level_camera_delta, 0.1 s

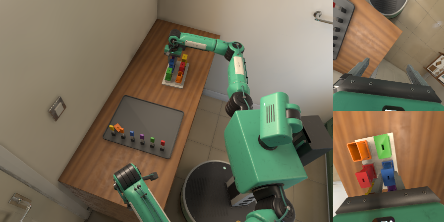R 104 1118 1134, 0 100 -1, -97 0 24, 31. L -84 960 225, 0 100 0, 11 0 -99, 110. Base. Camera 2052, 5 84 55, 100 -6 0

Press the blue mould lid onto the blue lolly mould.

R499505499500500500469 L500500500 B500500500
